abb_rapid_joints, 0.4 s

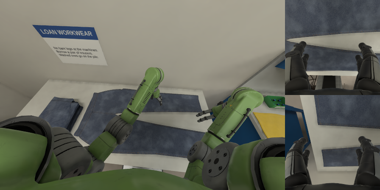R joints 37 -36 92 62 106 164 -22, 358 -410 202, 0 0 -100, 0 100 0, 126, tips 18 -74 147, 18 74 147, -18 74 147, -18 -74 147. L joints -30 -7 74 51 106 164 -133, 457 -24 202, 0 0 -100, 0 -100 0, 126, tips 18 74 147, 18 -74 147, -18 -74 147, -18 74 147. Torso joints 755. Base. Camera 103 5 790, 56 5 -82, 9 -100 0
T_ROB_R: MoveAbsJ [37.4,-35.5,92.0,61.7,105.7,164.1,-21.8], vmax, fine, tool0;
T_ROB_R: g_MoveTo 126.1;
T_ROB_R: Set_thumb [18.4,-73.8,146.7];
T_ROB_R: Set_index [18.4,73.6,146.7];
T_ROB_R: Set_middle [-18.4,73.6,146.7];
T_ROB_R: Set_ring [-18.4,-73.6,146.7];
T_ROB_L: MoveAbsJ [-30.4,-6.7,73.9,50.9,106.1,163.6,-133.4], vmax, fine, tool0;
T_ROB_L: g_MoveTo 126.1;
T_ROB_L: Set_thumb [18.4,74.0,146.6];
T_ROB_L: Set_index [18.4,-74.1,146.5];
T_ROB_L: Set_middle [-18.4,-74.1,146.5];
T_ROB_L: Set_ring [-18.4,74.1,146.5];
Set_torso [755.0];
Set_base [0.0,0.0,0.0];

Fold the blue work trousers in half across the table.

T_ROB_R: MoveAbsJ [37.4,-35.0,91.4,61.7,105.7,164.1,-21.8], vmax, fine, tool0;
T_ROB_L: MoveAbsJ [-30.5,-6.3,73.2,51.1,106.2,163.4,-133.3], vmax, fine, tool0;
Set_torso [727.0];
Set_base [0.2,-0.2,0.0];
